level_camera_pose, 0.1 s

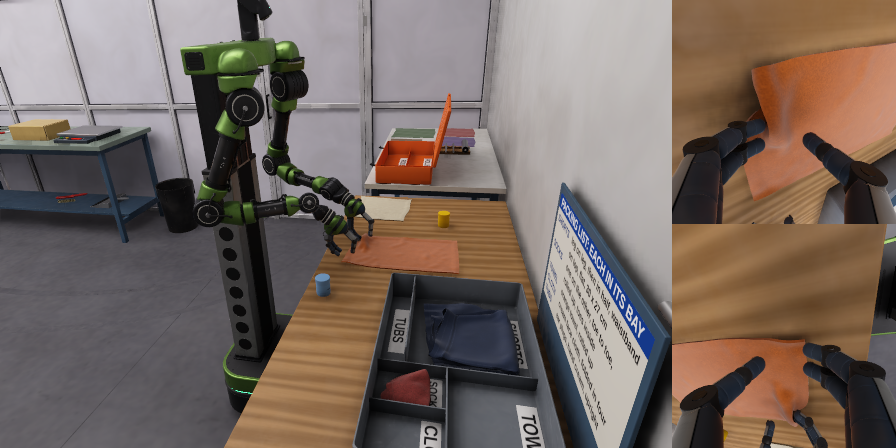R -3 787 1442, 27 96 12, -91 21 35, 40, tips 0 -29 145, 12 29 147, -12 28 147. L 76 804 1600, 30 89 -34, 84 -42 -36, 40, tips 0 29 145, 12 -28 147, -12 -28 146. Base. Camera 849, -2 42 91, 100 5 0
R499697610527596512409521535040t500500500i500500500m500500500 L519701650530589466584458464040t500500500i500500500m500500500 B500500500

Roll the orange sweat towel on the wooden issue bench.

Rt500499500m500501500 L520704651530589465583458465040t500501500i500500501
